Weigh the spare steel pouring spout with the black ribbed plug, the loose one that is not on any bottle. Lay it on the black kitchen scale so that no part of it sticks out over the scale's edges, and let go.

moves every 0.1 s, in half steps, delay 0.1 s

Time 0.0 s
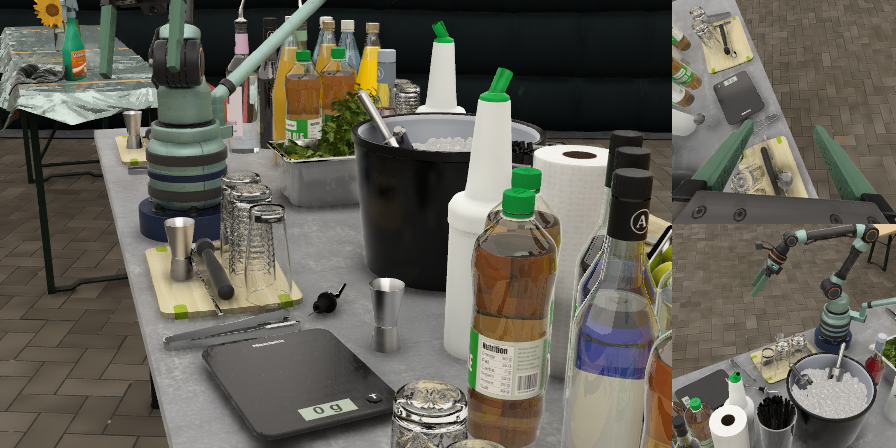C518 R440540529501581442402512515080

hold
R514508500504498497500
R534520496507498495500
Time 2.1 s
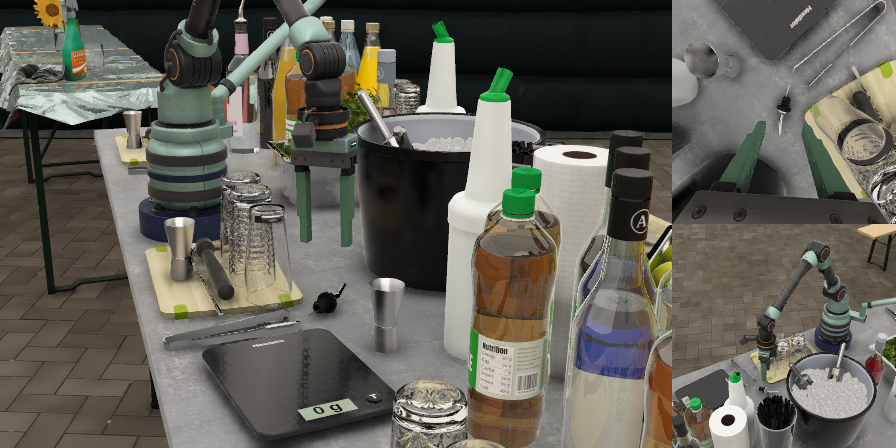C518 R499598530502600497407503538047

R500528502
R500512500500500500500
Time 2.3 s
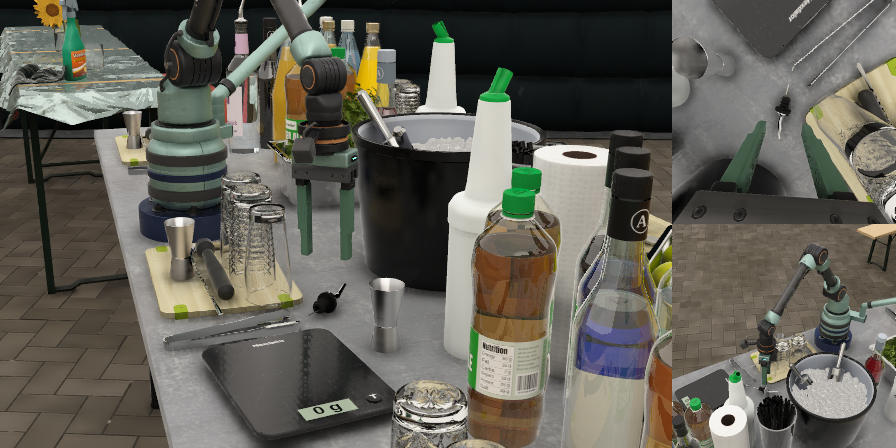C518 R499602530502600498408502538047

hold
hold
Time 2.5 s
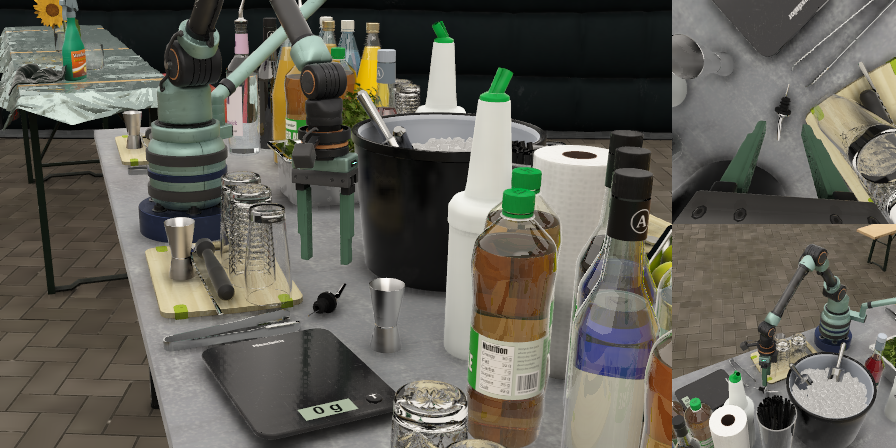C518 R499603530502600498408502538047

R500502500
R500518498
R499536494
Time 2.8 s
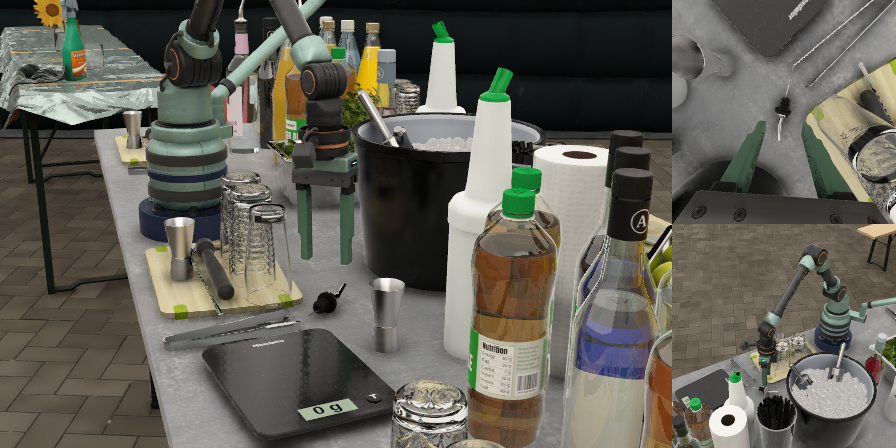C518 R499603530502600498408502539047

R501546492500502500500
R501548494
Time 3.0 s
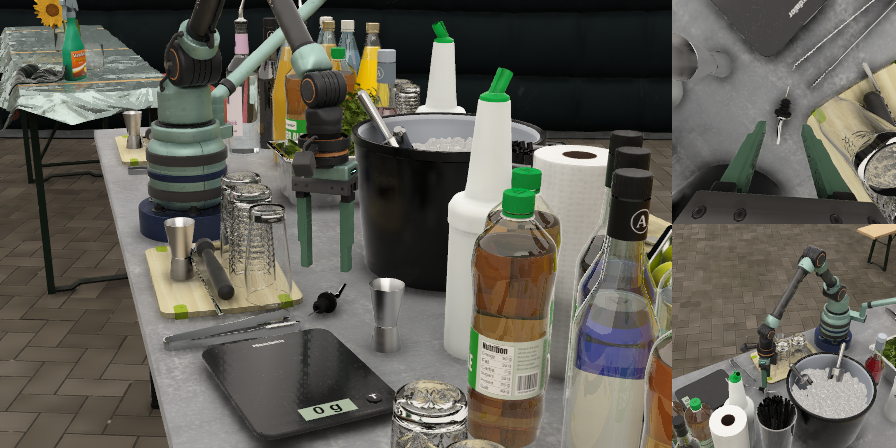C518 R499607530502600498408502538047

R501544496
R501536496
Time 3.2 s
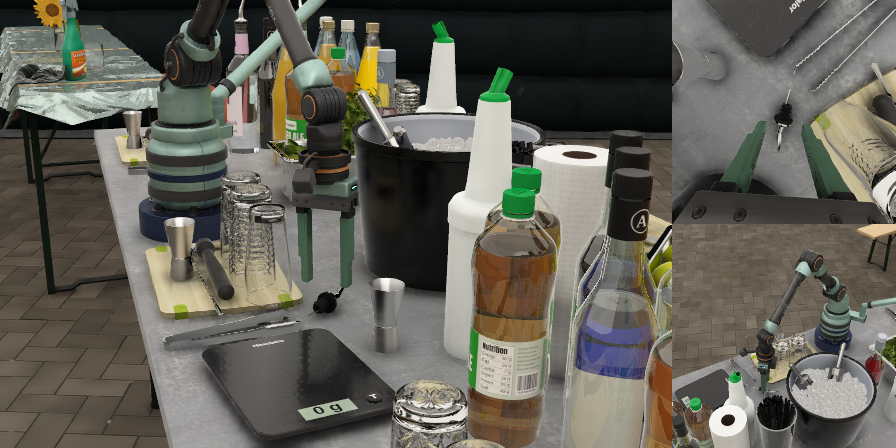C518 R499612529502600498408502539047

R500528498
R500518500
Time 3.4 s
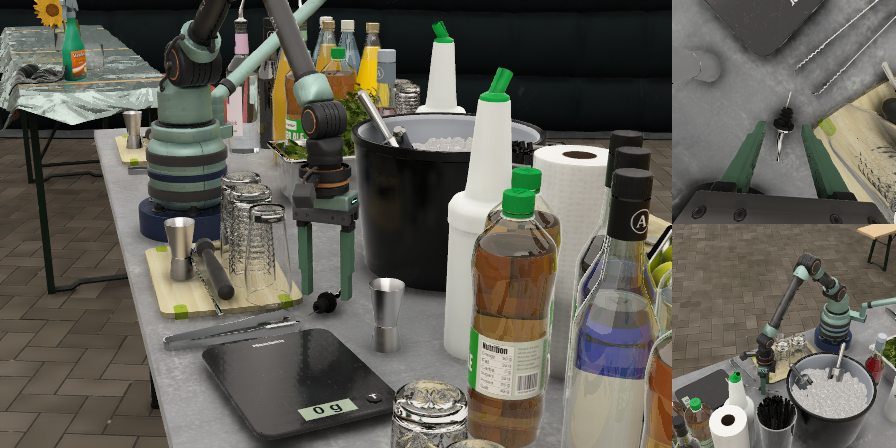C518 R499616529501600498408502539047

R500510500
hold
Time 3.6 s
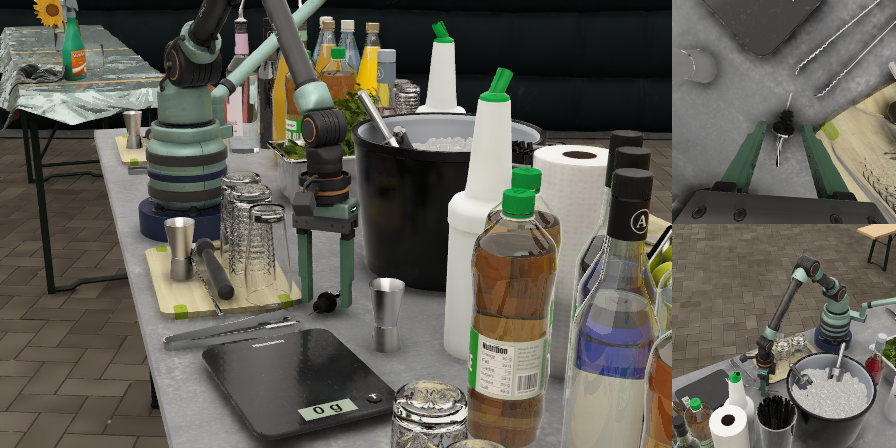C518 R499619529502600498408502539047

hold
R500498500500500500460
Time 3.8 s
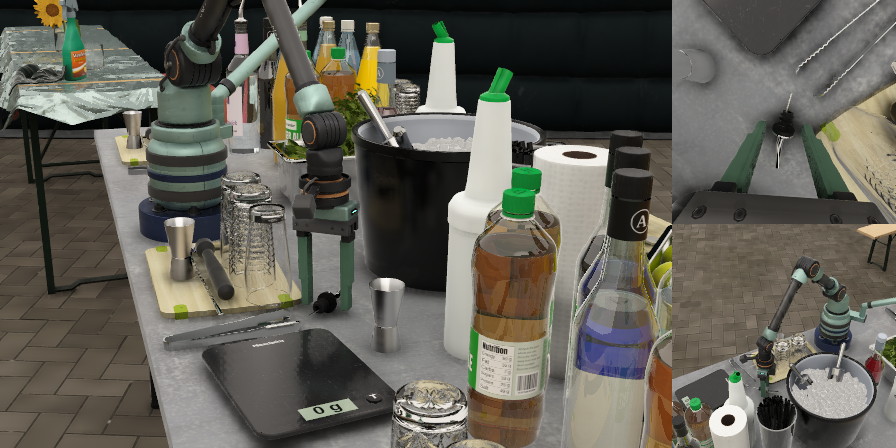C518 R499619529502600498408502539047

R500498500500500500460
R500500500500500500460
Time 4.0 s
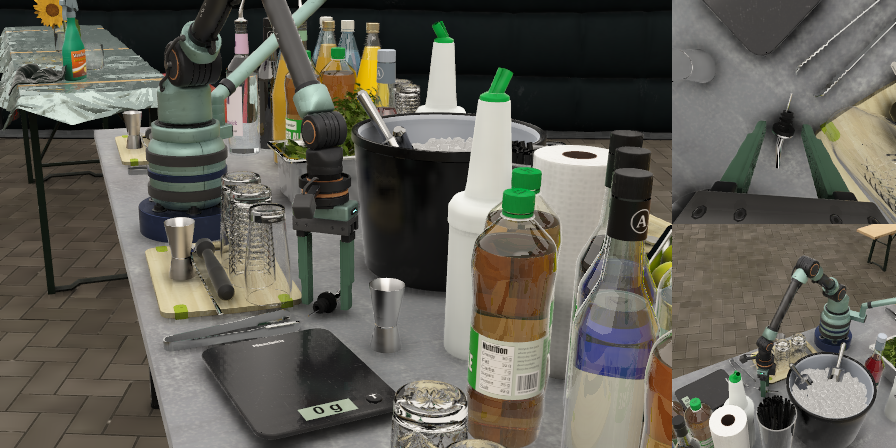C518 R499619529502600498408502539047

R500500500500500500460
R500500500500500500490
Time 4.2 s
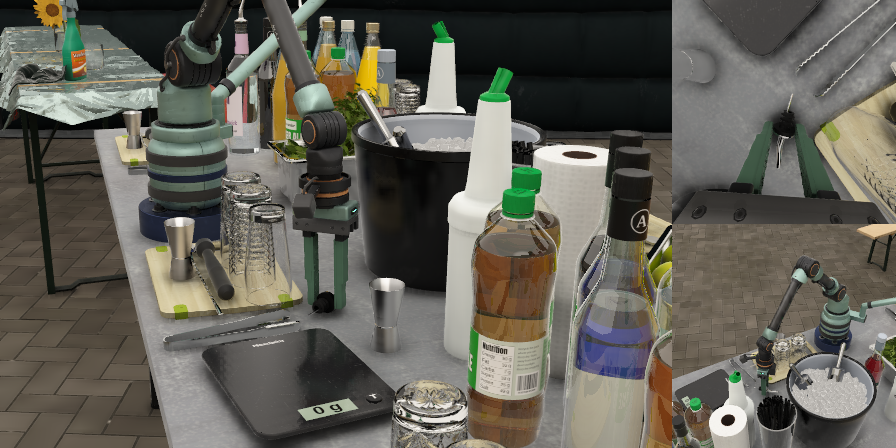C518 R499619529502600498408502539029

R500500500500500500490
R500498500500500500490
R500490500
R500478498
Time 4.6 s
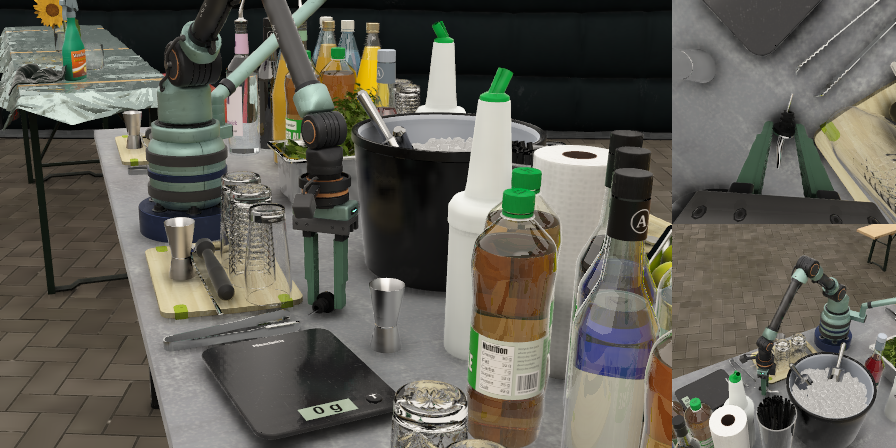C518 R499619529502600498408502539029

R501466494
R501460492502502500500
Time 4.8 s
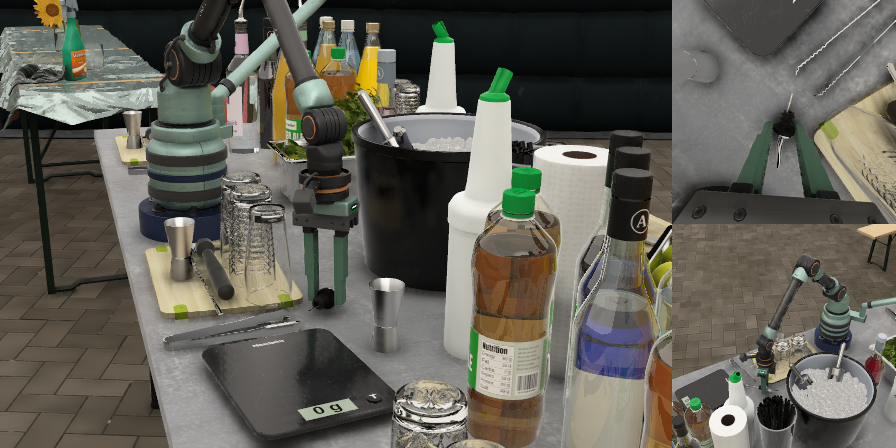C518 R499617529502600498408502539029

R502460489
R502466487500502500500
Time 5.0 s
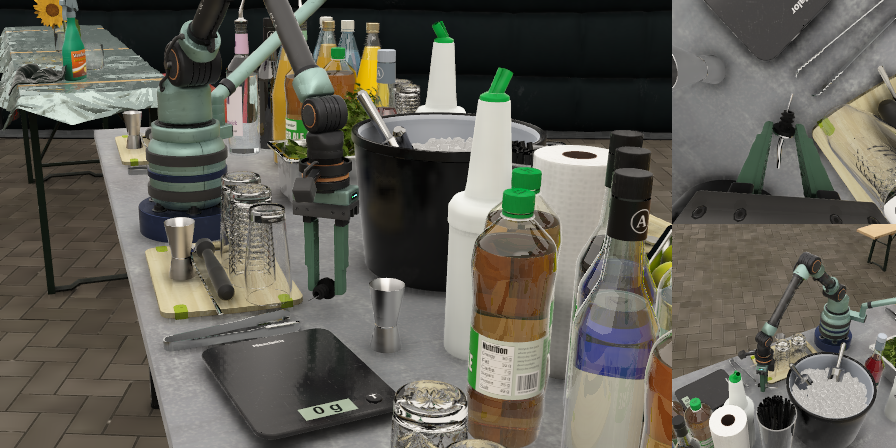C518 R499612528501600498408502540029

R501480492
hold
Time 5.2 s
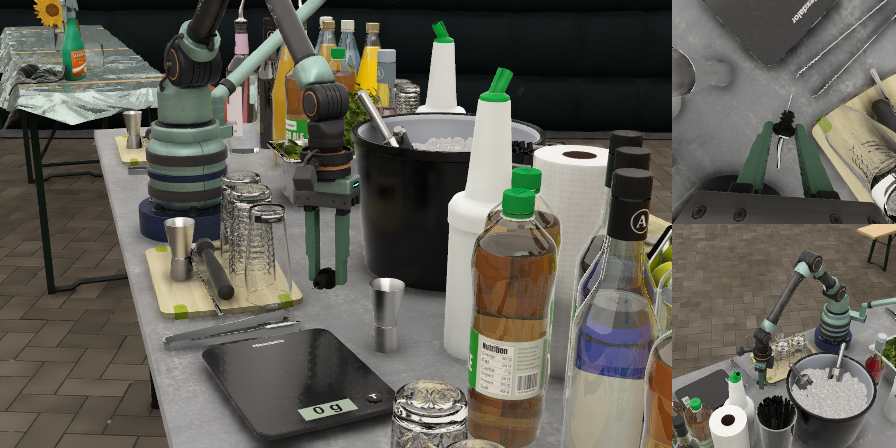C518 R500609526501600498409502540029

hold
R500500500
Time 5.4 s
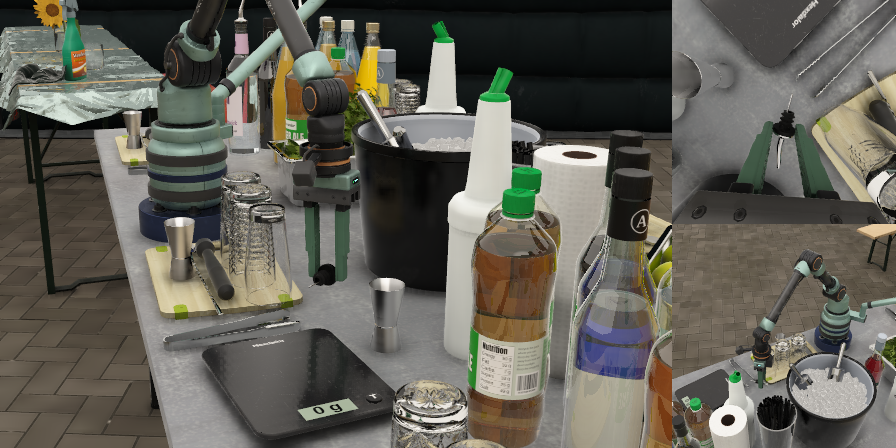C518 R500608526501600498409502541029

R499500494
R495498472498506498500
R491496449493512497500
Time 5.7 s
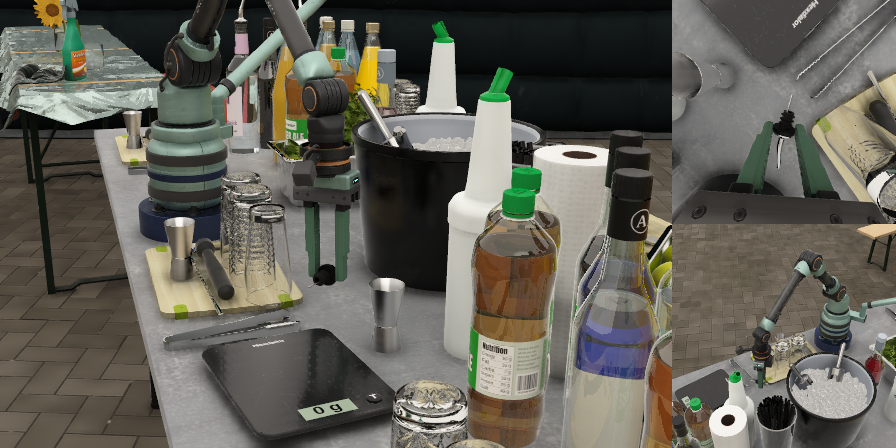C518 R500608526501600498409502541029

R487496425491518494500
R482496410488520492500
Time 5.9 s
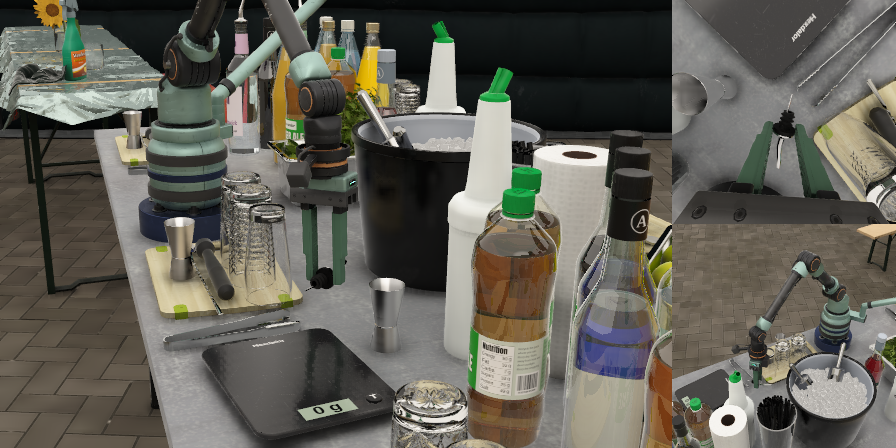C518 R499607520502600496410504544029

R480494400486520492500
R480494398486520492500
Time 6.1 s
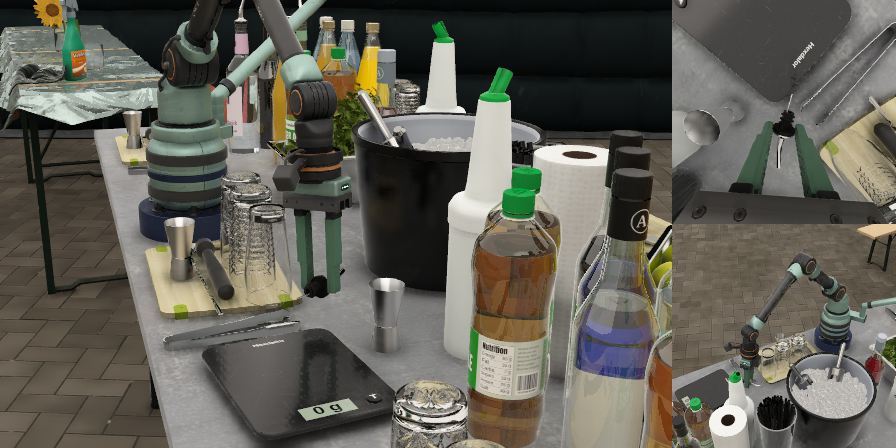C518 R497607511504600492414508551029

R480498400486520492500
R481500402486518492500
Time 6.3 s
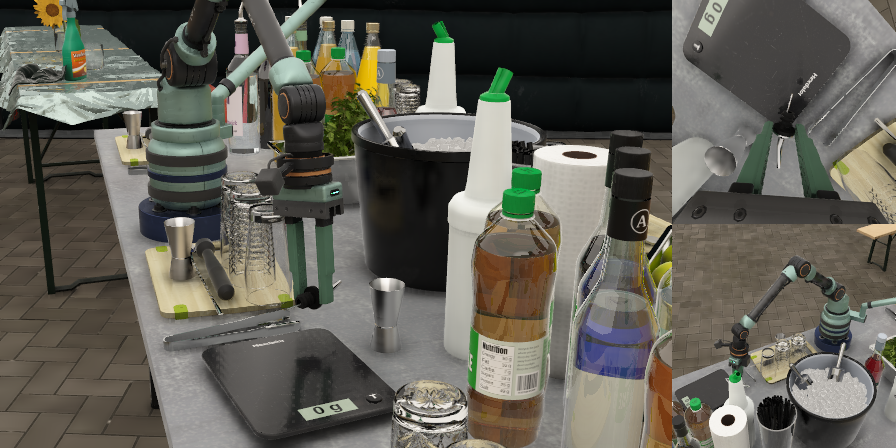C518 R495606500506599487419513557029

R482502408487516494500
R484508420489514494500
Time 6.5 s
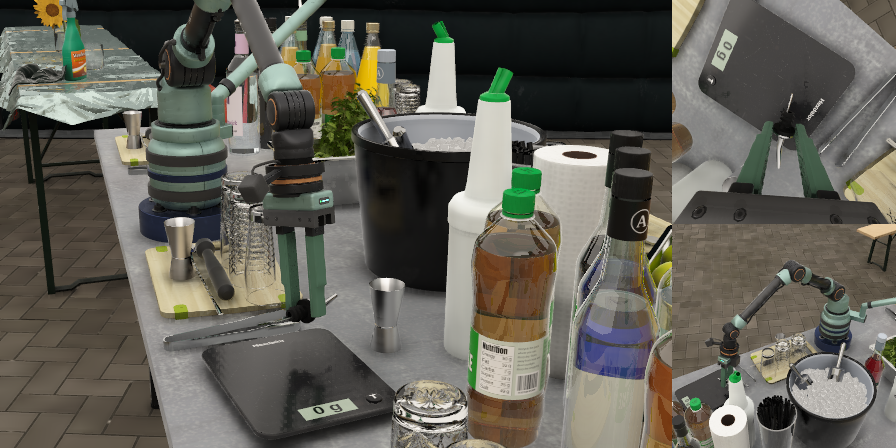C518 R493606489508598482423518561029

R487518439491510495500
R492528457493506497500
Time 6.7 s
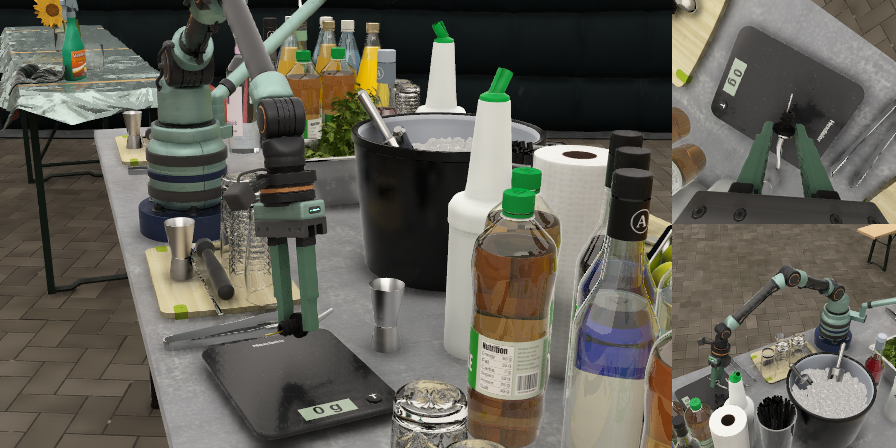C518 R492607481509597478427521565029

R496530476
R498528490
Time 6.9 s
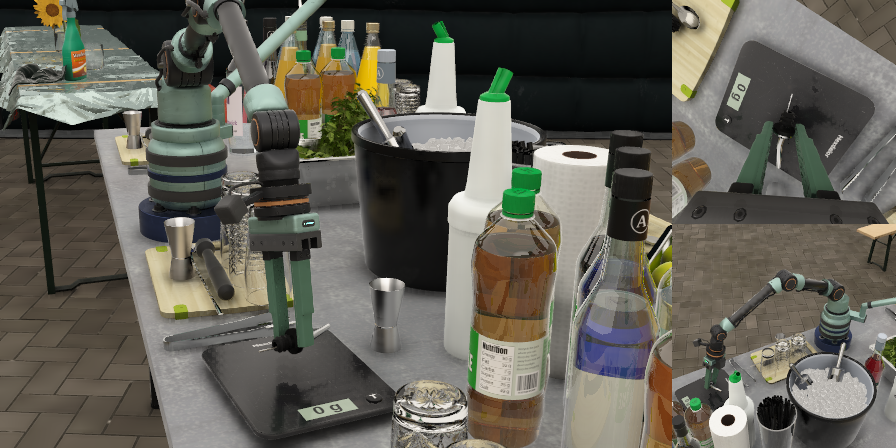C518 R491610476509596475429524566029

R499520496
R500512498
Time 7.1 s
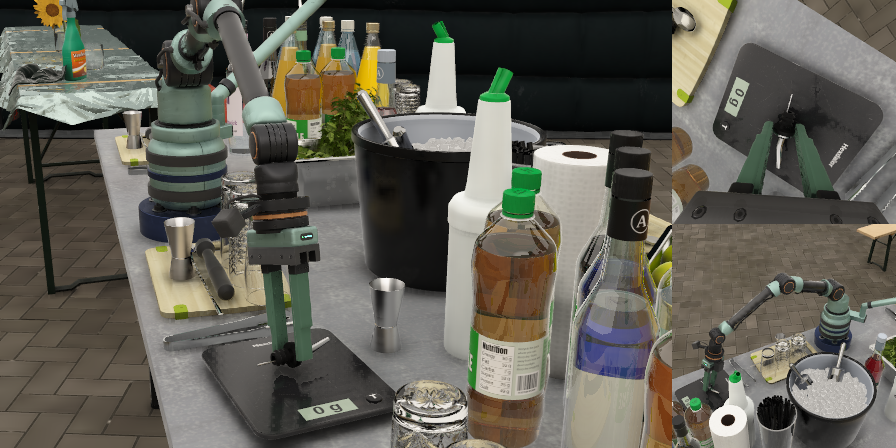C518 R490613474509596475429524566029

R500506500
hold
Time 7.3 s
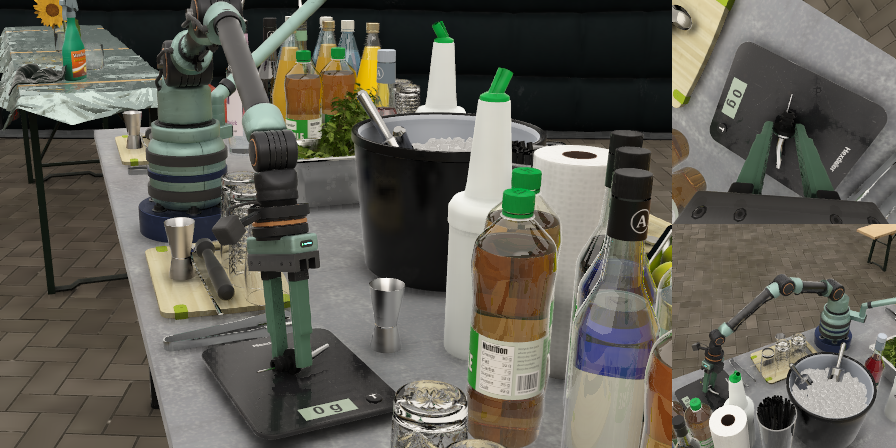C518 R490614474509596475429524566029

hold
R500502500500502500512
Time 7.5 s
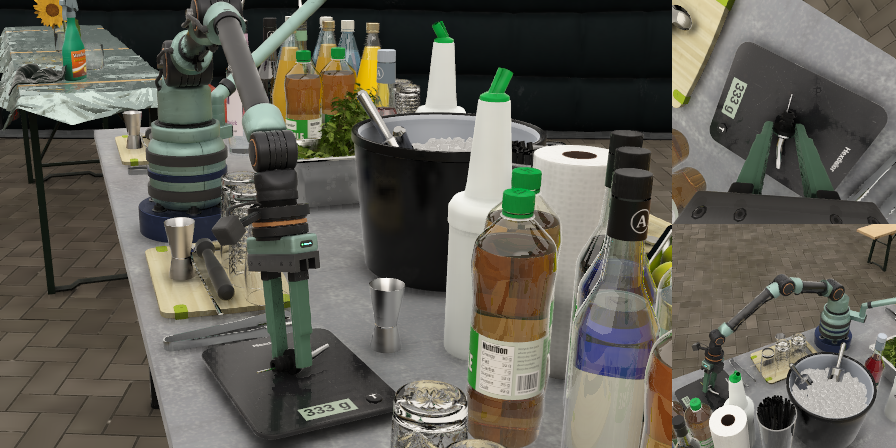C518 R490614474509596475429524566029

R500496502500502500513
R499476504498500498500
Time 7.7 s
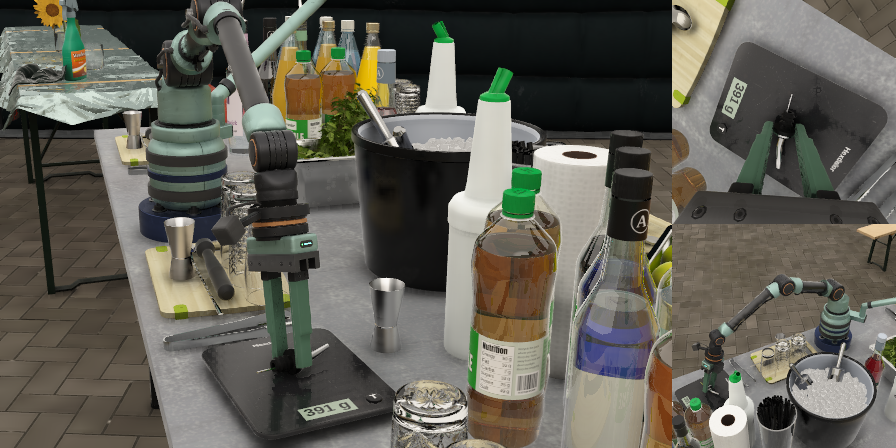C518 R490614474509596475429524566029

R497450509493500497514
R497430515483500495500
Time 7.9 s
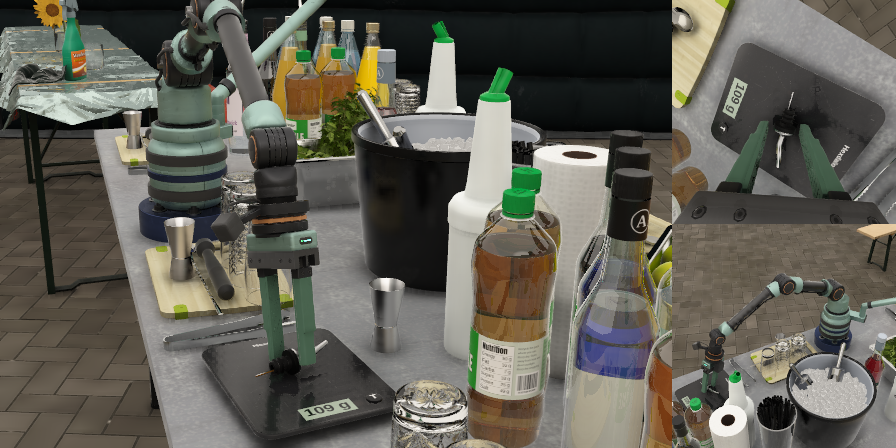C518 R490612475509596474429525566042

R493422519474500490507
R493430519468500489500
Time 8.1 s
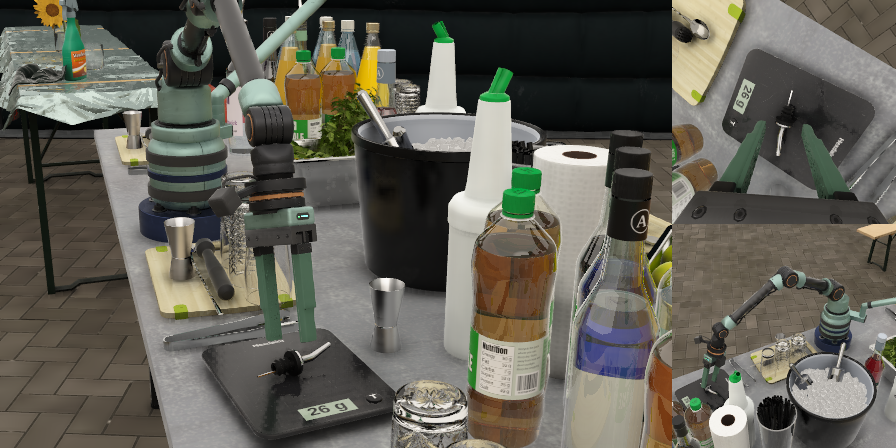C518 R490605476511594468430530565048

R493444517468500489505
R495458517470500489500
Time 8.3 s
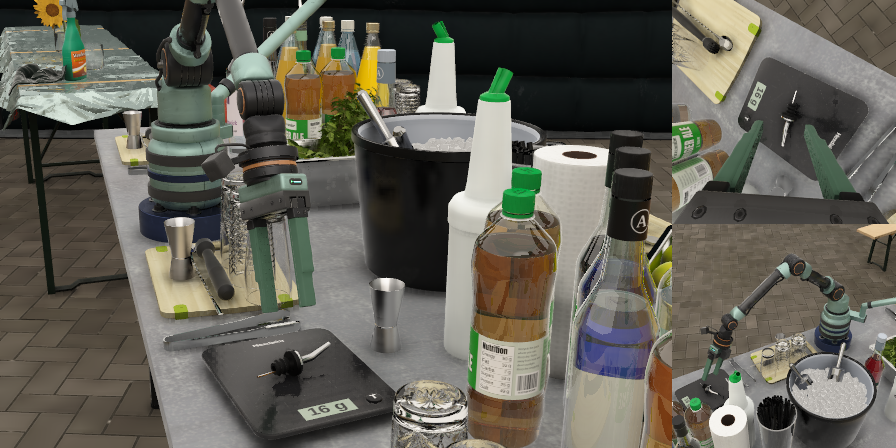C518 R489597478516589457432541560055

R495468515474500490500
R497482509485500495500
